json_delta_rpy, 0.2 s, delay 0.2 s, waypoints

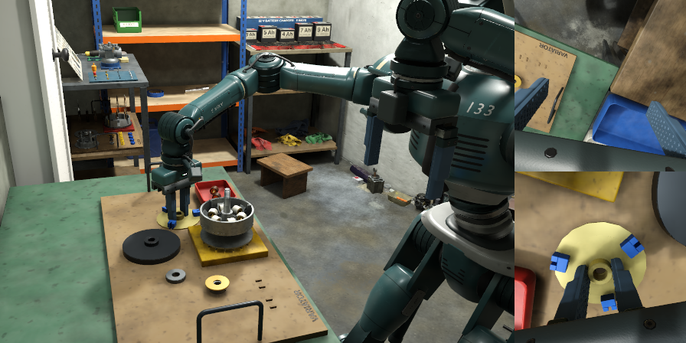R 535 -362 28, 0 -1 -100, 94 33 0, 25. L 402 166 325, 1 0 -100, 0 100 0, 110. Base. Camera 884 618 599, -45 -79 -41, -88 48 4

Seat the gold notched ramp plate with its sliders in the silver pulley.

{"right": {"position": {"x": 0.0, "y": 0.0, "z": 60.0}, "rotation": {"roll": 0.4, "pitch": -0.2, "yaw": 0.1}, "grip": 0.00}, "left": {"position": {"x": 0.4, "y": -0.1, "z": 0.4}, "rotation": {"roll": -0.2, "pitch": 0.4, "yaw": 0.0}}, "base": {"forward": 0.0, "left": -0.2, "turn_left": 0.0}}
